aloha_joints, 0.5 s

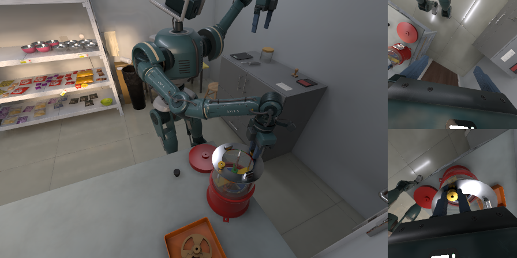R joints 77 12 -47 47 52 -109 152, 622 -178 278, 0 0 -100, 79 -61 0, 24. L joints -9 134 48 99 -38 108 -139, 317 270 578, 0 0 -100, 0 100 0, 110. Torso joints 481. Base. Camera 764 -653 775, -52 54 -66, 72 70 1
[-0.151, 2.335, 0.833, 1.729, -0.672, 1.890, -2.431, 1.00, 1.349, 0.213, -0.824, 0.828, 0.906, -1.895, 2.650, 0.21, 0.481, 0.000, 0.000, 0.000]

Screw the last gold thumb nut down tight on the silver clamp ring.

[-0.151, 2.335, 0.833, 1.729, -0.672, 1.890, -2.431, 1.00, 1.350, 0.219, -0.835, 0.833, 0.919, -1.891, 2.512, 0.35, 0.481, 0.000, 0.000, 0.000]
